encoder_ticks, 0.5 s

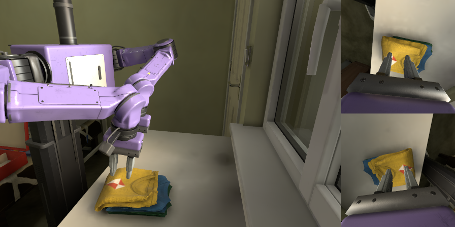R joints 96 61 76 116 -50 -102 -23, 414 -229 909, -18 4 -98, -94 -30 16, 34. L joints 102 3 72 95 -50 -77 35, 374 -110 910, -11 -13 -99, 94 31 -15, 34. Torso joints 746. Base. Camera 724 -648 1258, -34 88 -33, 93 36 1
3138,2747,2909,3367,1475,886,1791,34,3208,2085,2867,3126,1482,1172,2449,34,746,0,0,2048

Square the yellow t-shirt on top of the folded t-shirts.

3094,2455,2874,2961,1658,762,1731,34,3073,2096,2899,2841,1651,1037,2206,34,744,0,0,2048
